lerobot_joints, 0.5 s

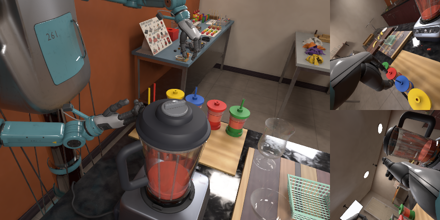R joints -15 13 -24 98 19 39 90, 382 -105 298, 46 73 51, 82 -57 8, 0, tips 65 95 80, 23 80 105, 5 84 111. L joints 69 53 -67 100 69 -61 15, 520 226 322, 1 -1 -100, -86 51 -1, 15, tips 15 -26 124, 15 -67 126, 6 -44 74. Torso joints 570. Base. Camera 562 -671 651, -12 82 -56, 98 17 5
{"right_j1.pos": -14.8, "right_j2.pos": 12.6, "right_j3.pos": -24.0, "right_j4.pos": 98.4, "right_j5.pos": 19.2, "right_j6.pos": 39.2, "right_j7.pos": 89.9, "right_grip.pos": 0, "right_thumb_x.pos": 64.5, "right_thumb_y.pos": 95.5, "right_thumb_z.pos": 79.7, "right_index_x.pos": 23.3, "right_index_y.pos": 80.4, "right_index_z.pos": 105.2, "right_middle_x.pos": 5.0, "right_middle_y.pos": 84.2, "right_middle_z.pos": 110.8, "left_j1.pos": 68.8, "left_j2.pos": 52.8, "left_j3.pos": -67.0, "left_j4.pos": 99.9, "left_j5.pos": 69.2, "left_j6.pos": -60.7, "left_j7.pos": 14.8, "left_grip.pos": 15, "left_thumb_x.pos": 14.8, "left_thumb_y.pos": -25.9, "left_thumb_z.pos": 124.4, "left_index_x.pos": 15.2, "left_index_y.pos": -67.3, "left_index_z.pos": 125.7, "left_middle_x.pos": 6.5, "left_middle_y.pos": -43.7, "left_middle_z.pos": 74.0, "t1.pos": 569.9, "forward.pos": 0.0, "left.pos": 0.0, "turn_left.pos": 0.0}

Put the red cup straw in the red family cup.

{"right_j1.pos": -14.8, "right_j2.pos": 12.6, "right_j3.pos": -24.0, "right_j4.pos": 98.4, "right_j5.pos": 19.2, "right_j6.pos": 39.2, "right_j7.pos": 89.9, "right_grip.pos": 0, "right_thumb_x.pos": 63.9, "right_thumb_y.pos": 95.7, "right_thumb_z.pos": 79.6, "right_index_x.pos": 23.4, "right_index_y.pos": 80.4, "right_index_z.pos": 105.3, "right_middle_x.pos": 4.9, "right_middle_y.pos": 84.8, "right_middle_z.pos": 110.7, "left_j1.pos": 62.2, "left_j2.pos": 66.8, "left_j3.pos": -65.0, "left_j4.pos": 120.2, "left_j5.pos": 80.1, "left_j6.pos": -56.9, "left_j7.pos": -0.1, "left_grip.pos": 15, "left_thumb_x.pos": 14.6, "left_thumb_y.pos": -25.8, "left_thumb_z.pos": 124.3, "left_index_x.pos": 15.1, "left_index_y.pos": -67.6, "left_index_z.pos": 125.7, "left_middle_x.pos": 6.4, "left_middle_y.pos": -43.7, "left_middle_z.pos": 73.7, "t1.pos": 569.9, "forward.pos": 0.1, "left.pos": 0.0, "turn_left.pos": 0.0}
